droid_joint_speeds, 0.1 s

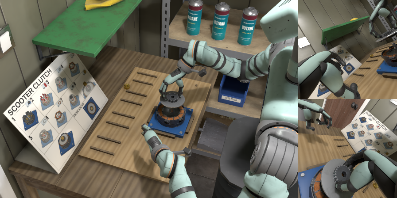R joints 23 34 -13 128 83 -109 54, 411 -150 150, -9 15 -98, 86 51 0, 39, tips 12 12 105, 20 63 105, 4 63 105. L joints 14 37 -36 122 25 -33 43, 430 52 116, 36 -54 -76, -72 36 -60, 33, tips 13 -8 92, 13 -70 92, 6 -37 62. Torso joints 277. Base. Camera 155 795 1043, 26 -69 -68, -94 -35 0

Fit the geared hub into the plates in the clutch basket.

[-0.15, -0.12, -0.08, 0.00, -0.35, 0.11, 0.00, 0.70, 0.000, 0.000, 0.000, 0.000, 0.000, 0.000, 0.000, 0.000, 0.000, 0.00, 0.00, 0.00, 0.00, 0.00, 0.00, 0.00, 0.59, 0.000, 0.000, 0.000, 0.000, 0.000, 0.000, 0.000, 0.000, 0.000, 0.000, 0.000, 0.000, 0.00]
